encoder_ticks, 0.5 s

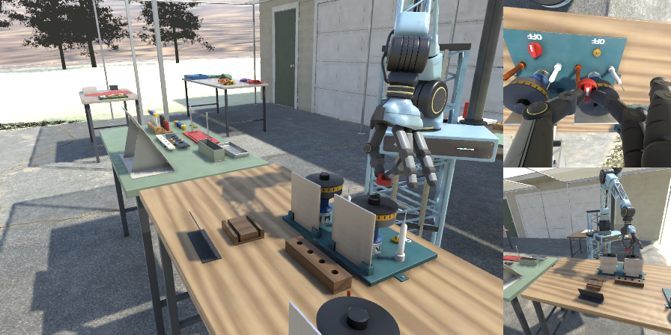R joints 34 11 26 129 -15 31 -46, 567 -102 1065, 18 -8 -98, 65 76 6, 8, tips 0 -16 176, 30 107 171, 0 15 177, -30 99 175. Torso joints 533. Base. Camera 1430 -121 1362, -88 -34 -33, -36 93 -3
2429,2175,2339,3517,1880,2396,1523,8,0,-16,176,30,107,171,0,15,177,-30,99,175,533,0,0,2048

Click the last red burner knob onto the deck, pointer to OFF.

2299,2282,2271,3549,1714,2277,1750,0,0,-5,171,30,107,171,0,0,171,-30,99,175,533,0,0,2048
